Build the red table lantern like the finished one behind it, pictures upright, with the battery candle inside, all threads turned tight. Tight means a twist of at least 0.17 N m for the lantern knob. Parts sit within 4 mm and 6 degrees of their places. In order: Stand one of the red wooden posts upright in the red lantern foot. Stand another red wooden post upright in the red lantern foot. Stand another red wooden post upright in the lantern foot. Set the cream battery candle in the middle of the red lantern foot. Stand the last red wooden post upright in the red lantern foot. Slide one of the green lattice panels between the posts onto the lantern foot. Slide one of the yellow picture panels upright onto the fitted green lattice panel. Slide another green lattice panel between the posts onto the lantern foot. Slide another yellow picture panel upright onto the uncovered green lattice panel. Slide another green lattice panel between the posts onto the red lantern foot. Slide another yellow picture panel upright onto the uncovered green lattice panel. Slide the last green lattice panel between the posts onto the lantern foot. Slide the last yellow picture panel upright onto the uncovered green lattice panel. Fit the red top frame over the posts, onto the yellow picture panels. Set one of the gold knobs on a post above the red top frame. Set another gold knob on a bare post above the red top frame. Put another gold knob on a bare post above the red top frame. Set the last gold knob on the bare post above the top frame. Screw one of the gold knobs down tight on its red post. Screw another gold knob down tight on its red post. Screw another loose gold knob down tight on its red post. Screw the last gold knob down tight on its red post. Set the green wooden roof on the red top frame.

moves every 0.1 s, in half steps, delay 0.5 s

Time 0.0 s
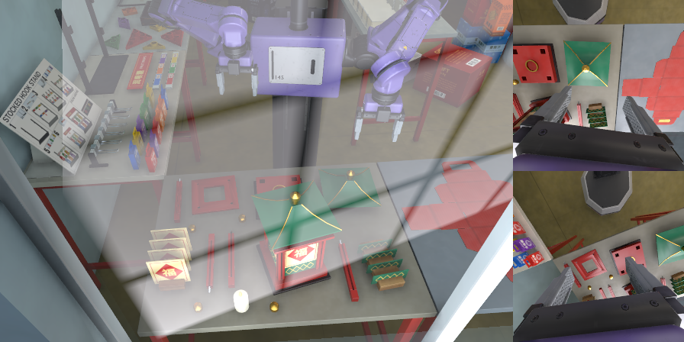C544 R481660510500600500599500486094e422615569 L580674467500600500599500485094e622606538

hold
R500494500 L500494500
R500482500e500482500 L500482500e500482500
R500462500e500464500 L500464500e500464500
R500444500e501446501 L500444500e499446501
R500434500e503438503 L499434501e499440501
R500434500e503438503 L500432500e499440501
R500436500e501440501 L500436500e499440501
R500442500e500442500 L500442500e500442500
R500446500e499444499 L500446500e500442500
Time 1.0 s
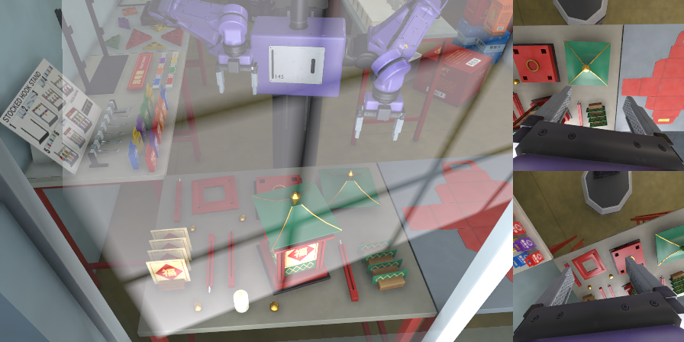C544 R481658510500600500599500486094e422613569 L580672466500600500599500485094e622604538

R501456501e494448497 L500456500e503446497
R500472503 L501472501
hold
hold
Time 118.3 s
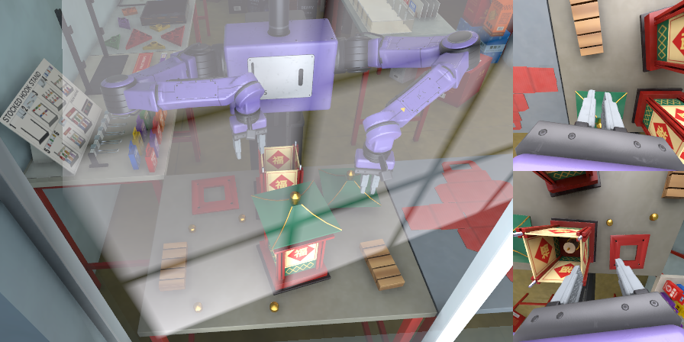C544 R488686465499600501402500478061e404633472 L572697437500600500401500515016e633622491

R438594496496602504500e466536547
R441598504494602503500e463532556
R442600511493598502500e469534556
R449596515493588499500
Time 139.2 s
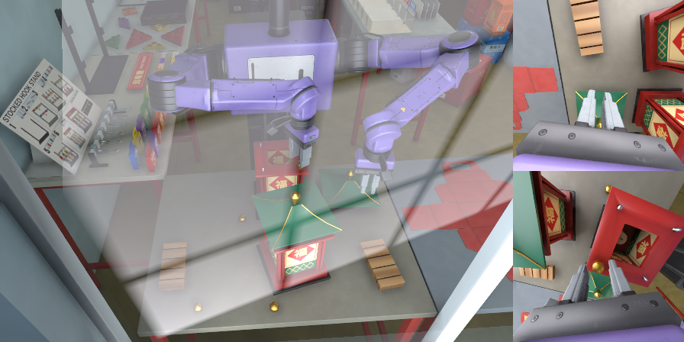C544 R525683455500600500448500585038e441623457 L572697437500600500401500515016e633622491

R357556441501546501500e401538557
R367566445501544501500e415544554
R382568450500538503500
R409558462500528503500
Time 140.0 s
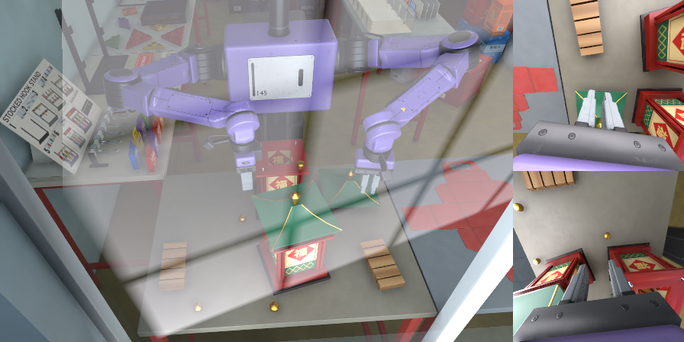C544 R485689437501600500490500599038e407629471 L572697437500600500401500515016e633622491

hold
hold
hold
R500500506 L499500504 B502500500
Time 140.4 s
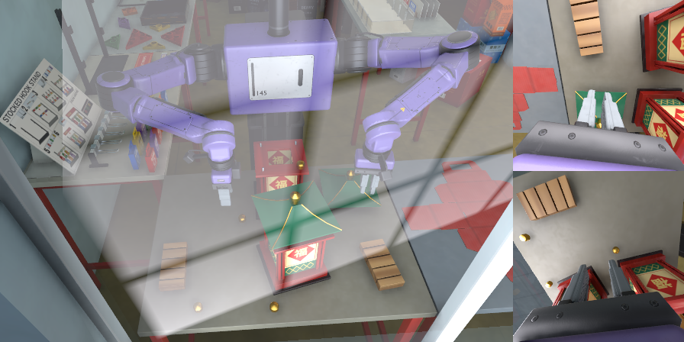C544 R472697432500600500503500600038e401634475 L572697437500600500401500515016e633622491

R500500511 L500500511 B505500500
R499500518 L499500518 B508500500
R499500524 L500500523 B511500500
R499500530 L499500530 B513500500
R499500535 L498500534 B515500500
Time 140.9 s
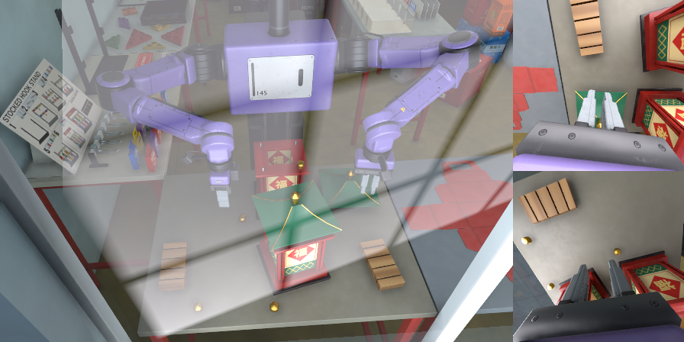C544 R472697432500600500504500600038e401634476 L572697437500600500401500515016e633622491

R499500535 L498500537 B515500500
R499500535 L498500537 B515500500
R499500533 L498500534 B513500500
R499500530 L499500530 B510500500
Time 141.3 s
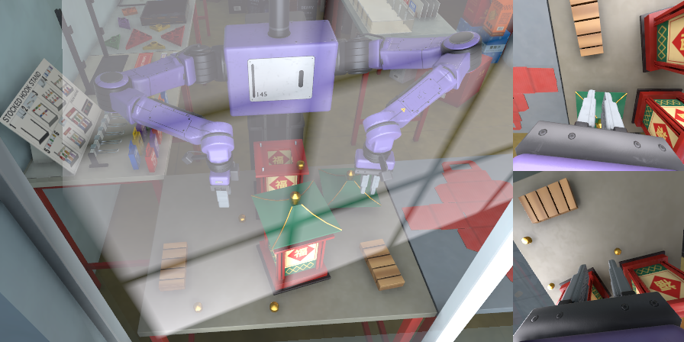C544 R472697431499600500504500600038e400634474 L572697436500600500401500515016e634622489

R498498523 L500500523 B507500500
R499498516e496508504 B504500500
L500498508
hold
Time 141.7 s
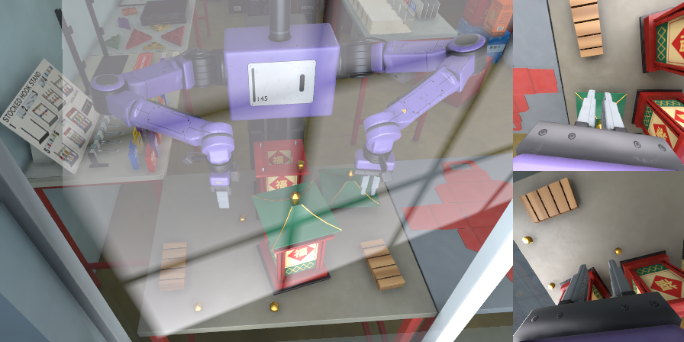C544 R472697431500600500504500600038e398633470 L572697436500600499401500515016e636622486

hold
hold
R501500499
R503504489500500497500
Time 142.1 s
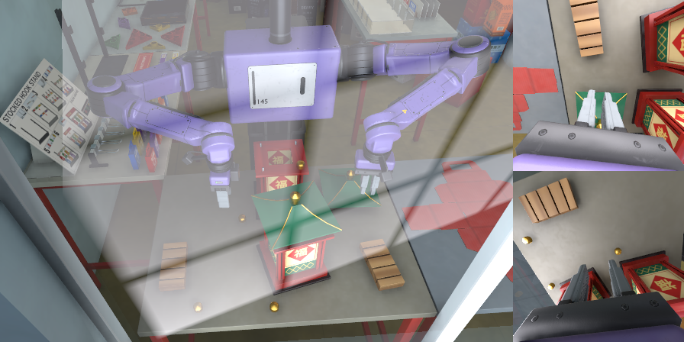C544 R472697431500600500504500600038e397633468 L572697436500600500401500515016e637623485

R508512474500500494500
R516524446498500490500
R525536419500500486500
R534548392500498480500e536538457
R543558375500498477497
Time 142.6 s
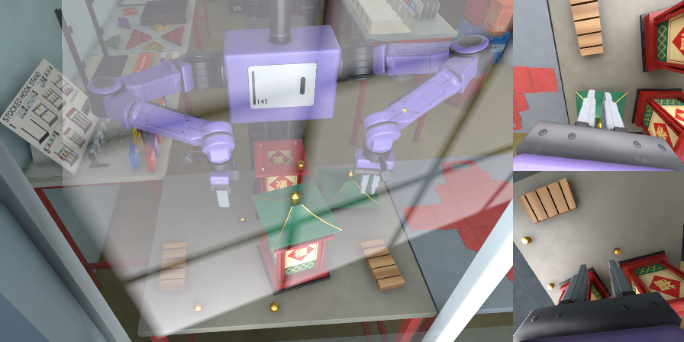C544 R472697432500600500504500600038e397634468 L572697437500600500401500515016e637623485

R548562363498498473500
R551566357497498472500
R549566356497500472500e572556448
R546566356495500473500e584564447
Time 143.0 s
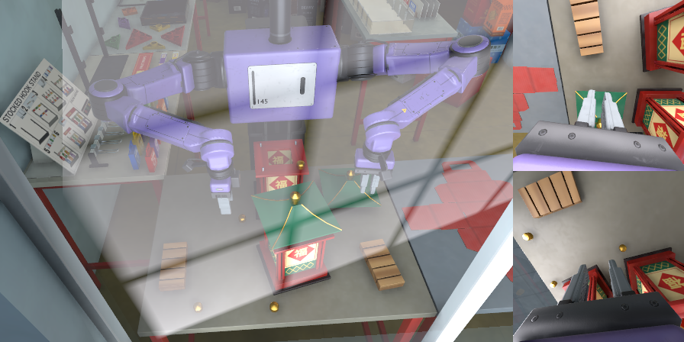C544 R474700425504600500504500600038e399636466 L572697437500600500401500515016e637623485

R542566355495500473500e595568450
R539566358497500475500e611566454
R544560373495500476500
R554548397497500480500
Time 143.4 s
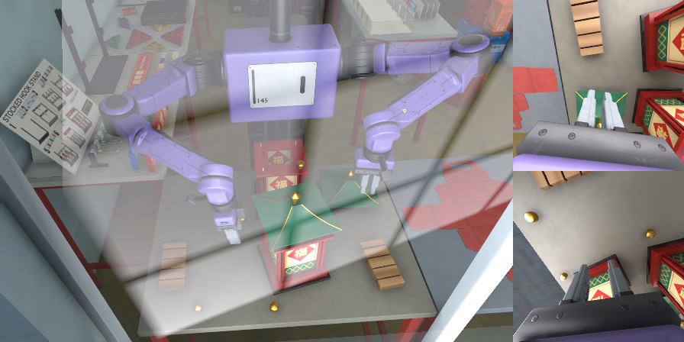C544 R481709405516599501503499600035e407642457 L572697437500600500401500515016e637622485

R572528436497502483500
R583512471
R574508498498502493500
R554510507
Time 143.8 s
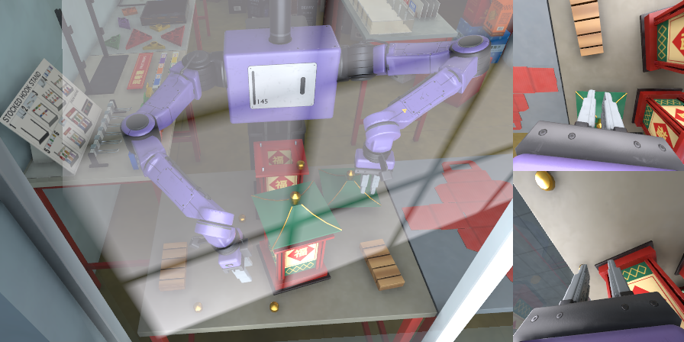C544 R488719383530595500502499600035e422652449 L572697437500600500401500515016e637623485

R528514508
R514514505
R504510501
hold
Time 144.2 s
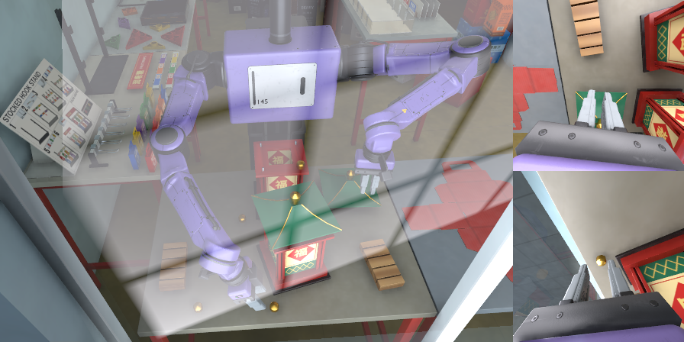C544 R497725370539592500502499600035e440658444 L572697436500600500401500515016e637623485

hold
hold
hold
hold
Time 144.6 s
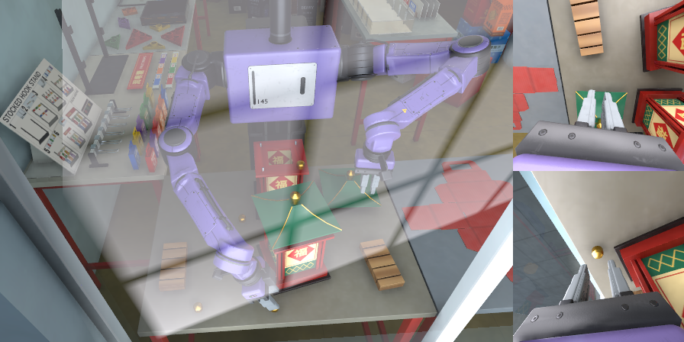C544 R504727371540591499502500600035e443659444 L572697437500600500401500515016e637623485

hold
R500508500
R499518501
R500538503
R500552503499500499500
R500552503
R500542500
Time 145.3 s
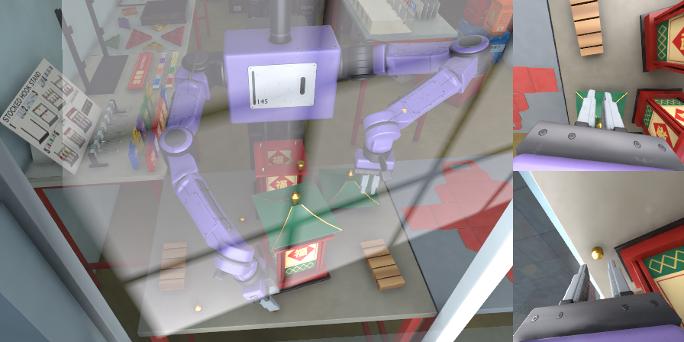C544 R504728371540591499502500600035e444659444 L572697437500600500401500515016e637623485

R497526500
R500514500500502500465
hold
hold
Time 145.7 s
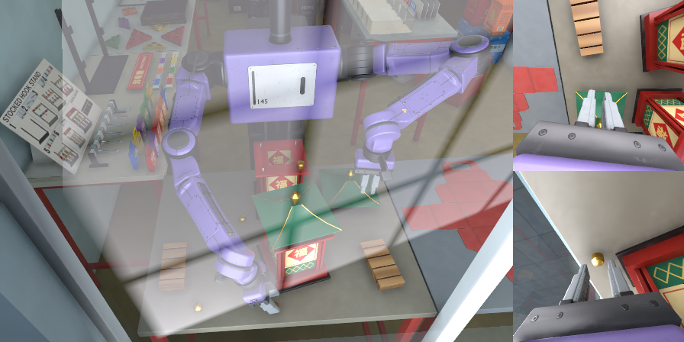C544 R505733372541591499502500600035e445661444 L572697437500600500401500515016e637623485

hold
hold
hold
hold
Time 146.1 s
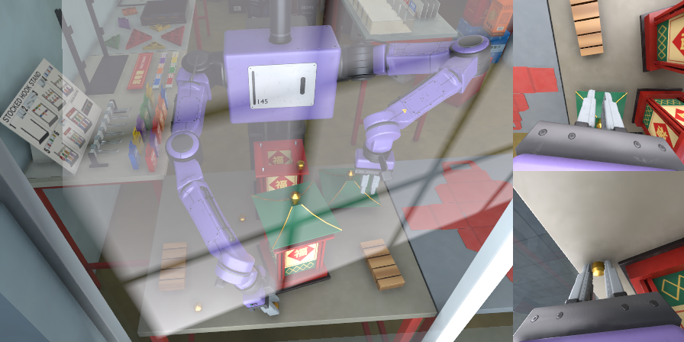C544 R504738371541591499503500600024e447663445 L572697437500600500401500515016e637623485

hold
R500498500e499506501
R500488500
R500472500
R499446501
R492424503499498501500
R472404512499492501500
R448396525499484501500e415454507
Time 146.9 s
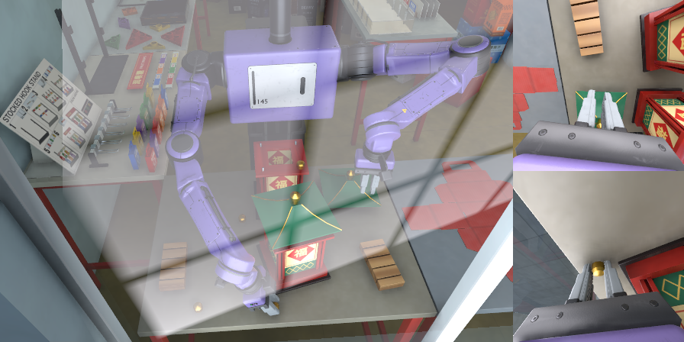C544 R504738371541591499503500600024e447664445 L572697437500600500401500515016e637623485

R419402541497476503500e393456519
R397414556497470503500e381466535
R380428568496464504500e377470548
R374436579497460503500
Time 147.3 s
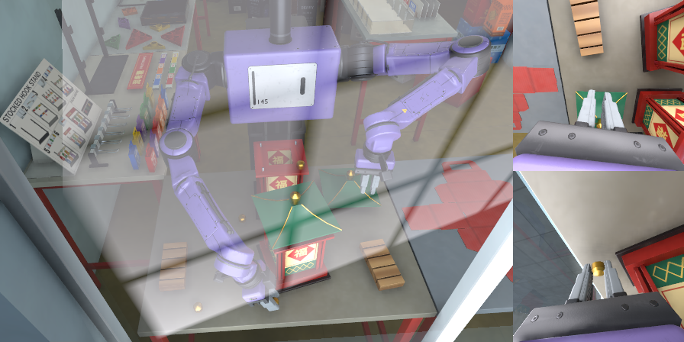C544 R504730372541591498503501600024e443661444 L572697437500600500401500515016e637623485

R376444592499458504500
R385446603499456504500
R409444618499454504500e400478579
R438440631499456504500
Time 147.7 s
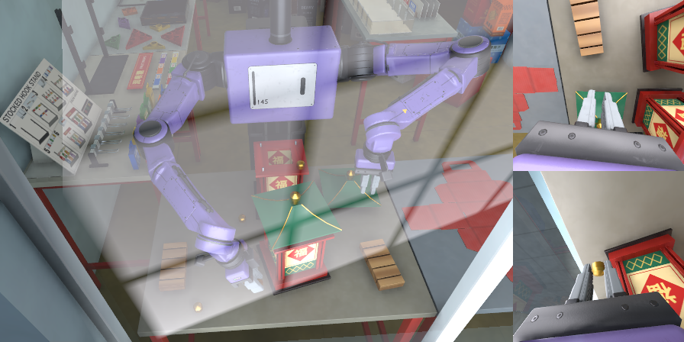C544 R492715378539592501491503600024e428654447 L572697437500600500401500515016e638623485

R482436640500460503500
R520436644501464501500
R555436642504470501500
R577440637504474501500e488478513
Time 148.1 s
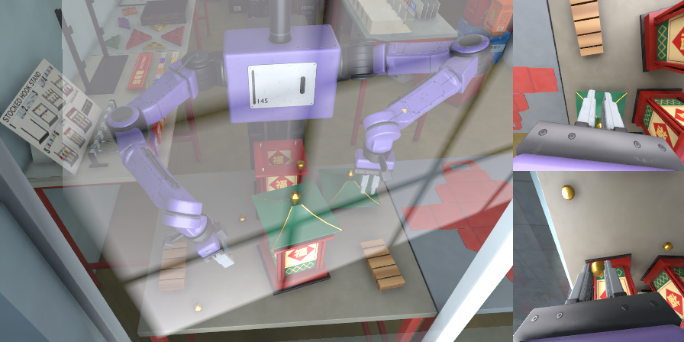C544 R473706391536593507470505595024e409649456 L572697437500600500401500515016e637622485

R588442634504476501500e501480499
R592444632504476501500e510482487
R591448634504474501500
R589452638506470500500
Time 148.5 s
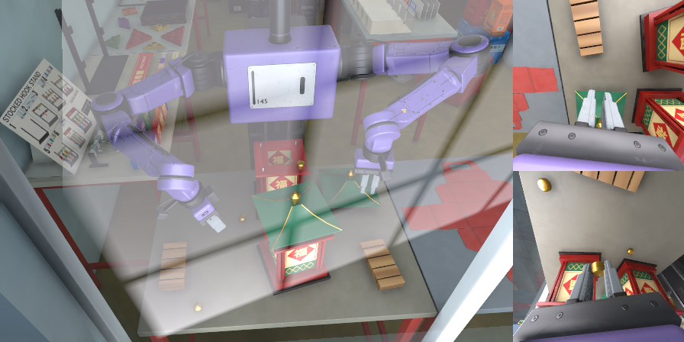C544 R470696412533594513450505587024e397645467 L572697437500600500401500515016e637623485

R588456637506468500500
R589460638506466500500e546476452
R593466634506466500500e562478441
R602472631506464497500e586480430
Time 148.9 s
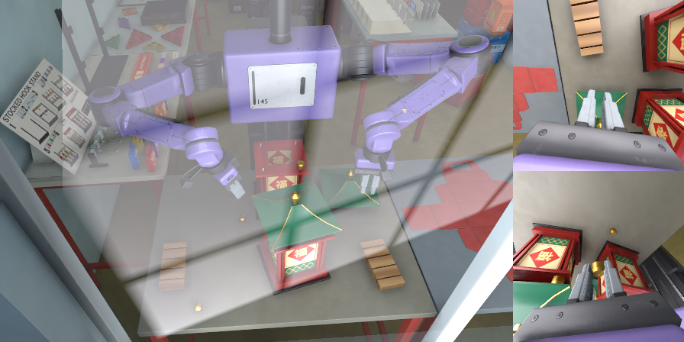C544 R483687433530594518440503580024e396642469 L572697437500600500401500515016e637623485

R610478625508466497500e606476424
R616482616507468496500e623482424
R613490605506472497500e627486431
R601498588506476497500
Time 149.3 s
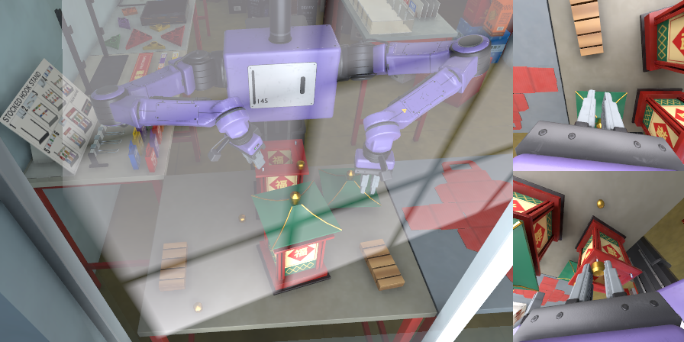C544 R496680454525593525427502569024e401637464 L572697437500600500401500515016e637623485

R575510563506482497500
R548520540
R524522521
R509520508
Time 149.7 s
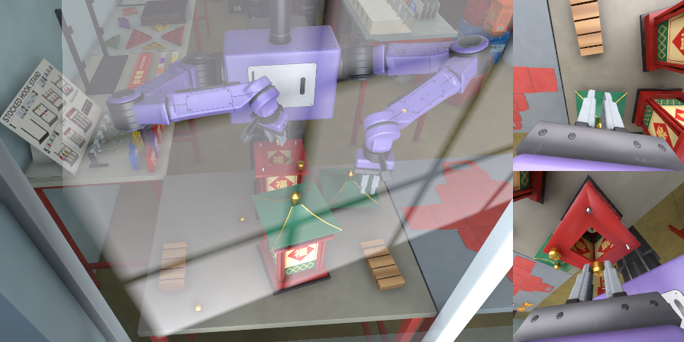C544 R513677473521592532416500554024e415634452 L572697437500600500401500515016e637623485

R503512503
hold
hold
hold
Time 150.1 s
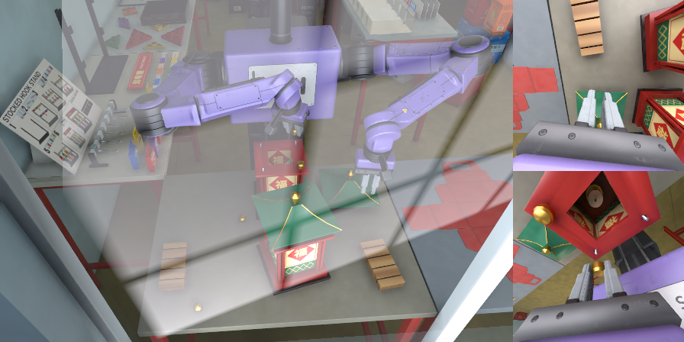C544 R525679483518592536411499546024e432633445 L572697437500600500401500515016e637623485

hold
hold
hold
R500508500
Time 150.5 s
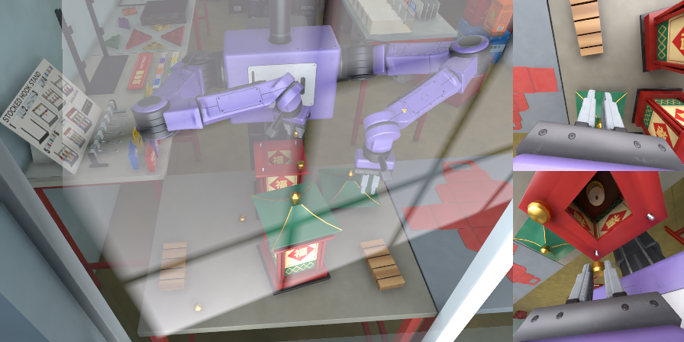C544 R525681484519591536411500546024e433634445 L572697437500600500401500515016e637623485

R500518500
R499530499
R499534499e501526499
R499532499
R500526500499500499500
R500518500
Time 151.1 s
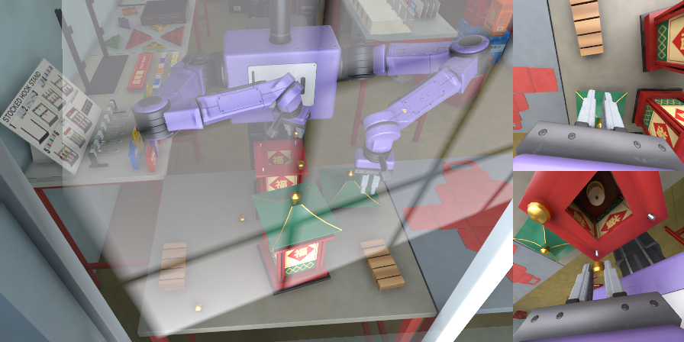C544 R525681484519591536411500546024e433635445 L572697437500600500401500515016e637623485

R500514500
hold
hold
hold
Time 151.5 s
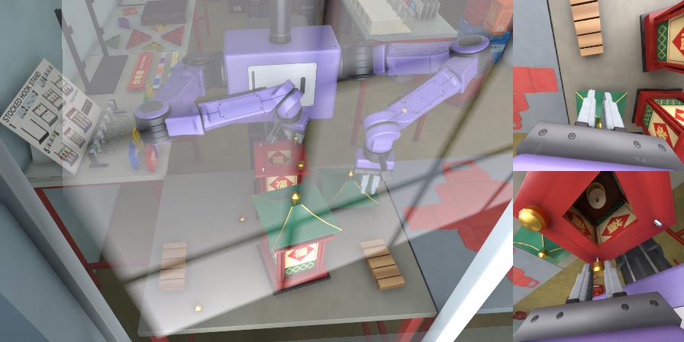C544 R525686483519591537411500546024e433638444 L572697437500600500401500515016e637623485

hold
hold
R500500500
R500502500
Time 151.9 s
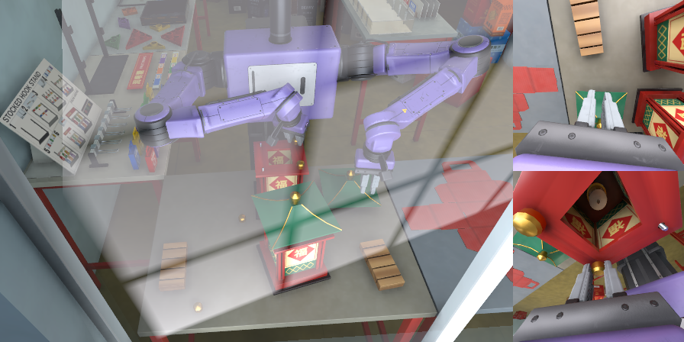C544 R525688483519591536411501546024e433640444 L572697437500600500401500515016e637623485

hold
R500502500500500500514
hold
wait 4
R499496501
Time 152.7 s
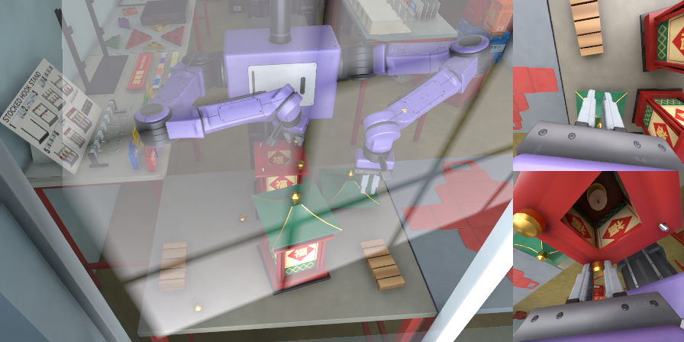C544 R525689483519591536411500546032e433640444 L572697437500600500401500515016e637623485

R500486500
R500472500
R496460496
R487454490499500501500
R463460470497502503500e461482515
R437472448496502504500 L497498500
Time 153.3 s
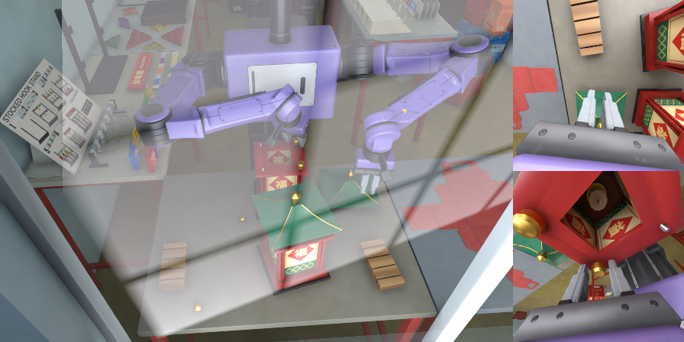C544 R525689483519591536411500546038e433640444 L572697437500600500401500515016e637623485

R408486420493502504500 L487494505
R388498401492504506500 L473486508503500500500
R376506390490504507500e390504563 L445470517506498500500
R372514385489506509500e397512567 L416456524507498498500
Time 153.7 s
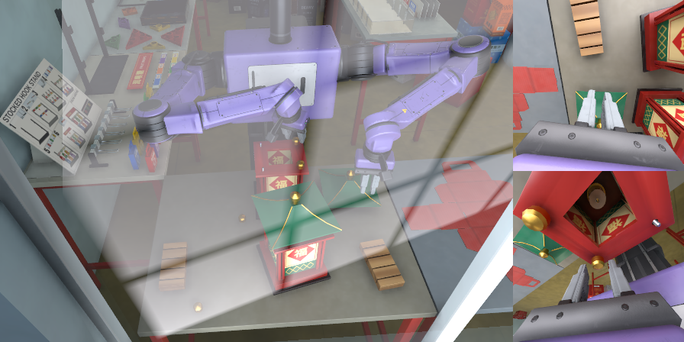C544 R525684483519591536411500546038e432636445 L572697437500600500401500515016e637623485

R373520381489504509500e414518564 L385444531510496498500
R377528377489506509500 L364440535513496498500
R381538372487506510500 L349444533514496497500
R387548369487506510500 L341454527513496498520e368440424
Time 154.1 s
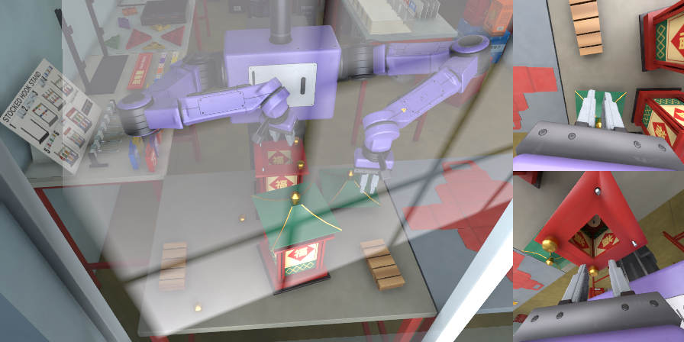C544 R513680473518593533412500547038e419635450 L571696437500600500401500515016e637622485

R397558368487506510500 L333472518513496498500e355458423
R405566365487506510500 L330488507511496500500e348480424
R416574362486508512500 L330508492511498500500
R423580357486508512500e511534488 L333522481510500501500
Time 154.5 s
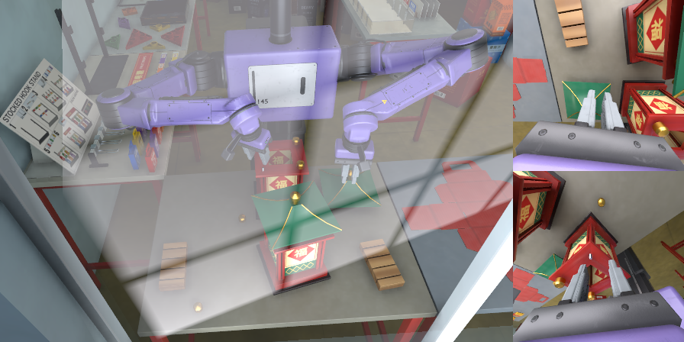C544 R494683455515595527413500550038e404637460 L556689441501600504401500513016e627613476

R432582357485508510500e524540478 L334536474509504503500
R437582354485508510500e532540470 L338546470506504503500e342552454
R443578351485508510500e543538464 L342554477506506503500e347562467
R446578348483510509500e551536458 L353562489506506503500e358572480
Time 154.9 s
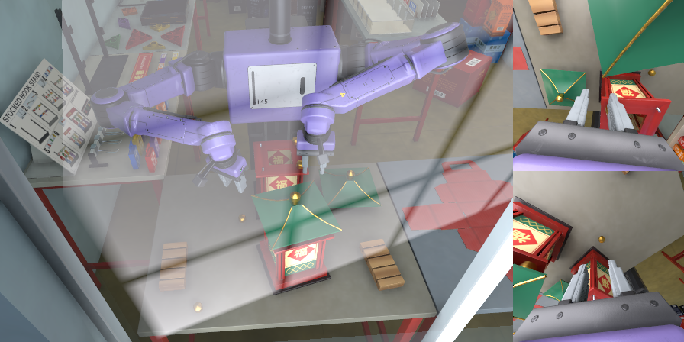C544 R478690434512597521415499553038e399641465 L531683444503599511401502511036e605604464

R447574347483508509500e564536453 L382572517e385566490
R450576350483508509500e573540453 L412582540504502501500
R457578362485506507500 L447596549
R465578383486506509500 L475606540501500501500
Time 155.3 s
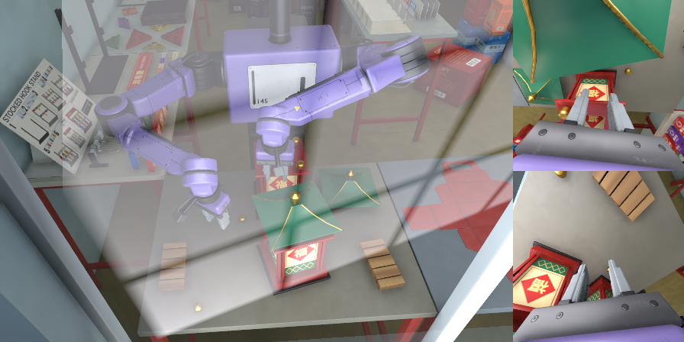C544 R467702412507599514417498556038e402646462 L505687441504599517401501512036e580608454

R477572417489504506500 L492604526
R486560451 L499594513
R492546476 L500582506
R497530492 L500576503
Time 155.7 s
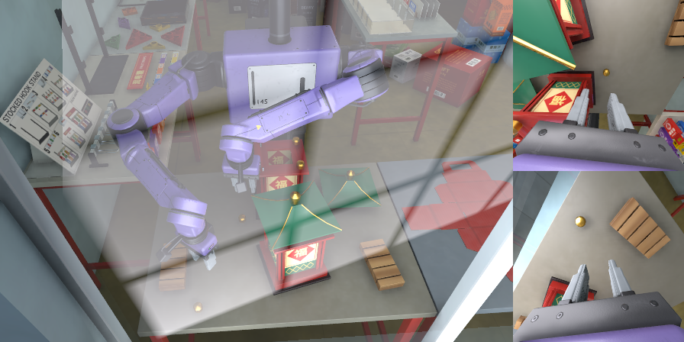C544 R458714389504600507420499560038e411652455 L484698442504598520401501515036e560618452

R500516497 L500568500
L500558500
L501544499
L501528499
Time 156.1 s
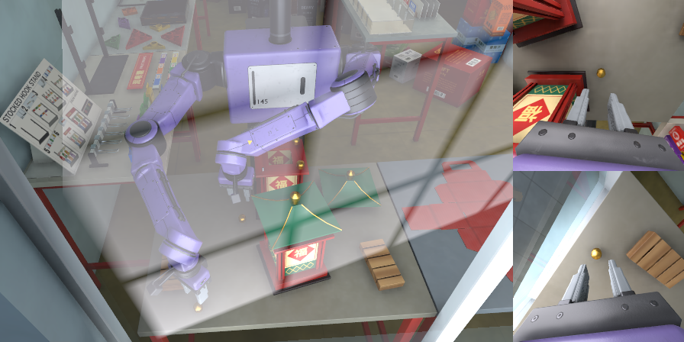C544 R454725373501600502422500562038e422657450 L481713447504598521401501515036e555626451

L500516500
R500500500
hold
hold
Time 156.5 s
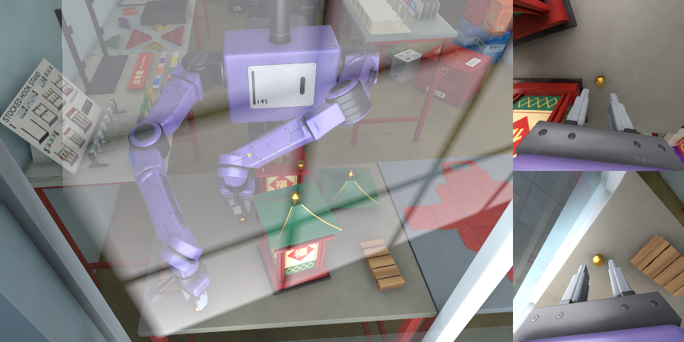C544 R453729372500600500422500562038e424658449 L481725447504598521401500515036e552632450

hold
hold
hold
L500508500
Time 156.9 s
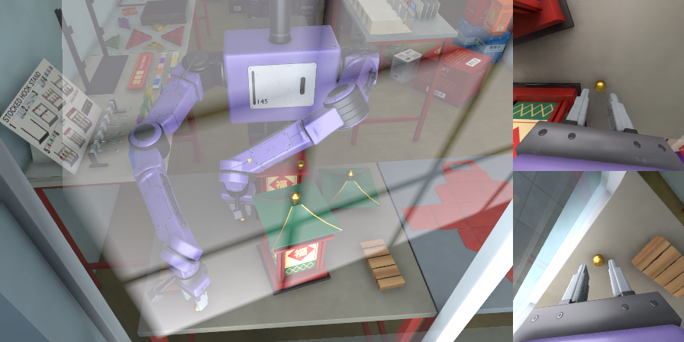C544 R454729372500600500422500562038e424658449 L481728447503598521401500515036e552634450

L499518501e499518499
L497536500
L496550502
L497550500
L499542501e499536499
L500526500
L501514501500500500464
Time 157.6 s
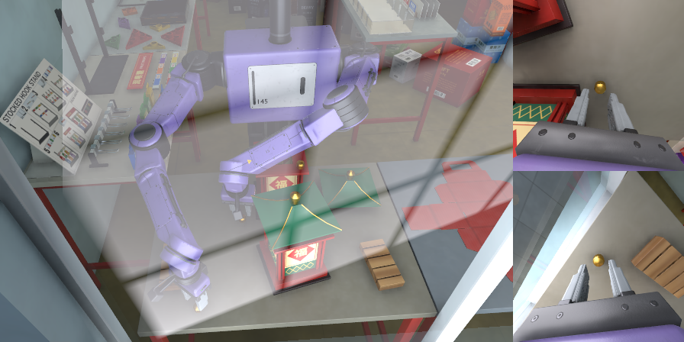C544 R454729372500600500422500562038e424658449 L481730447503598521401500515036e551635450

hold
hold
hold
hold
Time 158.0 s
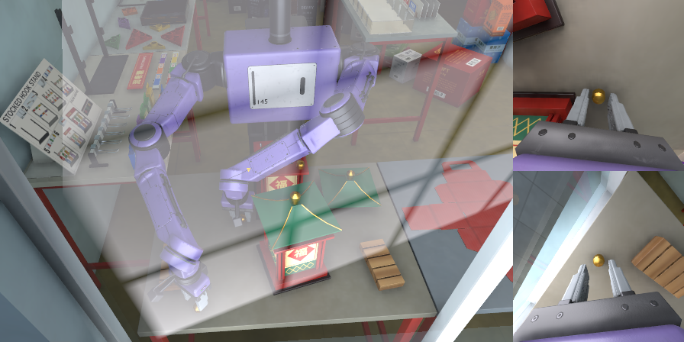C544 R453729372500600500422500562038e424658449 L480737447503598521401500515036e550641451

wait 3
L500500500
L500488500
L500472500
L500446500
L500424500
L492396500500502500500
L480378500500504497500e502438507
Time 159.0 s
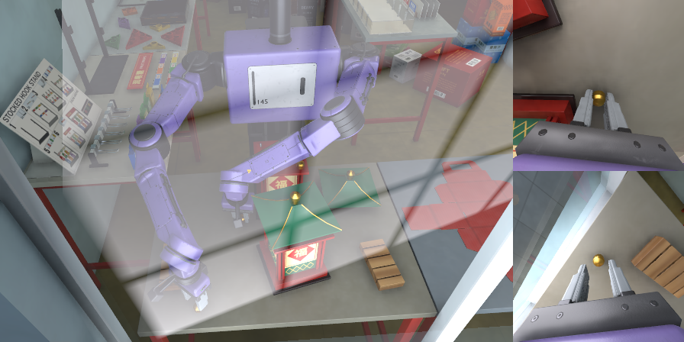C544 R454729372500600500422500562038e424658449 L481738448503598521401500515024e550643450

L459368502498510496500
L445370508498516493500
L447382521498520493500
L465396539500520497500
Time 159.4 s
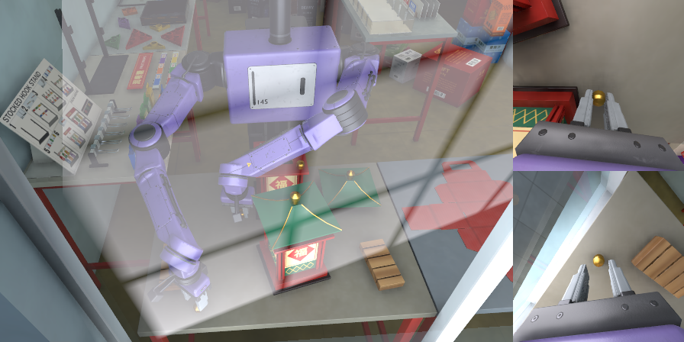C544 R453729372500600500422500562038e424658449 L480730447503598520401500515024e551638450

L504406562500520503500
L541412581503518508500
L570416595504518507500e586432494
L586420601504518504500
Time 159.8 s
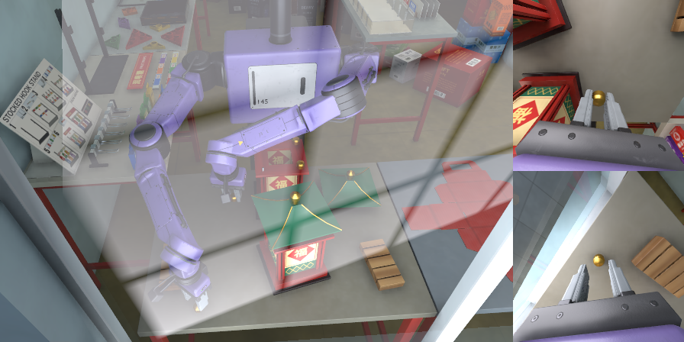C544 R454729372500600500422500562038e424658449 L475710448506598519402502520024e550629452

L593422605503520500500
L594424604501520499500
L587436594500520497500
L577452579501516499500
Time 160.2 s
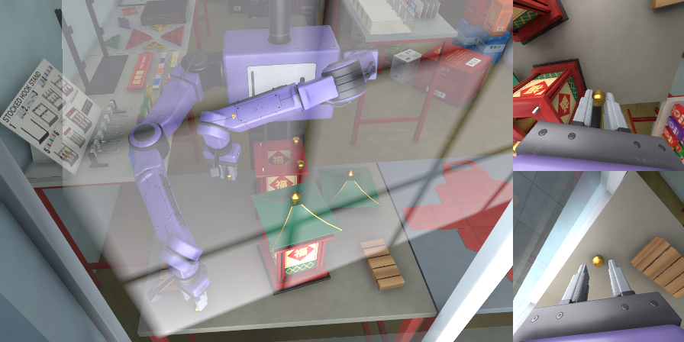C544 R453729372500600500422500562038e424658449 L475695457507598518405501530024e550619455

L558478555
L536502535501506499500
L517516517
L506518506501502499500
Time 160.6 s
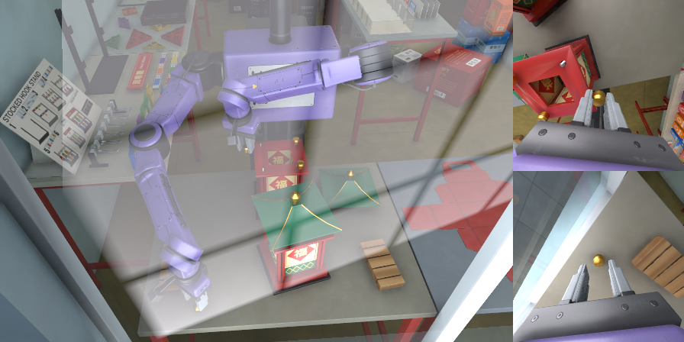C544 R453729372500600500422500562038e424658449 L488683473507598518408499540024e564608455

L501512501
hold
hold
hold
